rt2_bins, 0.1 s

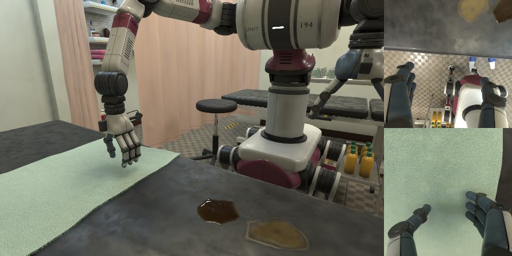R 649 -349 601, -1 0 -100, 0 100 0, 69, tips 0 -44 145, 23 43 147, 0 43 147, -23 43 147. L 452 235 774, 0 0 -100, 0 -100 0, 126, tips 0 76 145, 23 -74 147, 0 -74 147, -23 -74 147. Camera 1063 234 908, -77 -56 -30, -58 81 -1

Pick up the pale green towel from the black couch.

0 128 128 122 128 128 128 107 128 128 128 128 128 128 128 128 128 128 128 128 128 128 128 128 128 128 0 128 128 128 128 128 128 128 128 128 128 128 128
